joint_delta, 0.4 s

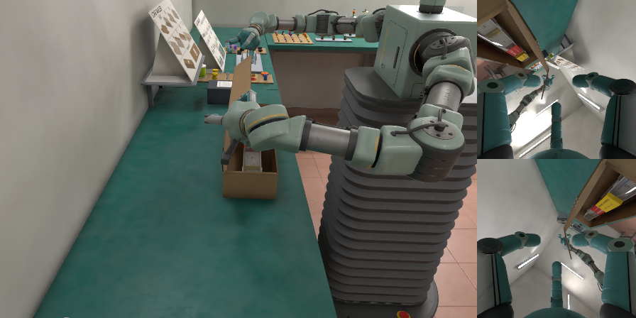R joints 66 66 -65 84 -52 67 -10, 563 -286 1068, 34 89 -31, -94 32 -11, 55, tips 0 -36 137, 30 17 137, -31 18 137. L joints 62 66 -58 82 -55 71 -10, 560 301 1069, 34 -89 -31, 94 32 11, 56, tips 0 36 137, 31 -18 137, -31 -18 137. Torso joints 371. Base. Camera 517 1128 1436, 2 -86 -50, -100 -4 2

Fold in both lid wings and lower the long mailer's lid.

R601439456314328719190529t500487510i513508510m487506510 L620434442301323726173528t500513509i512493510m487493510 B500500500
